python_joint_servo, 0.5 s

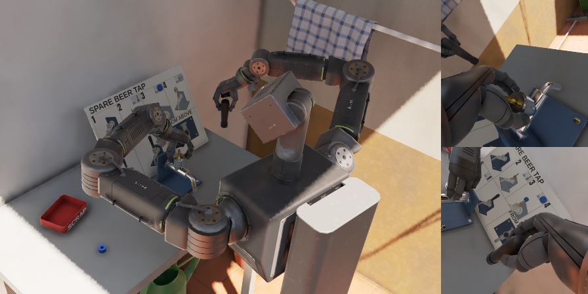R joints -49 121 55 104 108 -49 1, 534 -236 221, 0 0 -100, 79 61 0, 21, tips 14 22 104, 21 56 106, 5 55 105, -9 36 47, -18 35 43. L joints 93 24 -95 85 119 -59 -47, 502 -28 124, 0 0 -100, 18 98 0, 41, tips 12 -12 105, 20 -66 106, 6 -66 106, -8 -34 55, -18 -33 50. Torso joints 694. Base. Camera -521 727 1130, 59 -54 -60, -63 -77 6
right.servo_j([-0.858, 2.105, 0.955, 1.823, 1.891, -0.860, 0.019])
right.gripper.move(0.021)
right.move_thumb(0.014, 0.022, 0.104)
right.move_index(0.021, 0.056, 0.106)
right.move_middle(0.005, 0.055, 0.105)
right.move_ring(-0.009, 0.036, 0.047)
right.move_little(-0.018, 0.035, 0.043)
left.servo_j([1.622, 0.413, -1.651, 1.484, 2.081, -1.032, -0.828])
left.gripper.move(0.041)
left.move_thumb(0.012, -0.012, 0.105)
left.move_index(0.020, -0.066, 0.106)
left.move_middle(0.006, -0.066, 0.106)
left.move_ring(-0.008, -0.034, 0.055)
left.move_little(-0.018, -0.033, 0.050)
torso.move(0.694)
base.move(0.000, 0.000, 0.000)

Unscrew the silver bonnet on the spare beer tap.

right.gripper.move(0.006)
right.move_thumb(0.015, 0.031, 0.102)
right.move_index(0.020, 0.051, 0.105)
right.move_middle(0.005, 0.051, 0.104)
right.move_little(-0.018, 0.035, 0.044)
left.servo_j([1.633, 0.424, -1.666, 1.511, 2.058, -0.995, -0.757])
left.gripper.move(0.020)
left.move_thumb(0.013, -0.019, 0.104)
left.move_index(0.020, -0.060, 0.106)
left.move_middle(0.006, -0.060, 0.106)
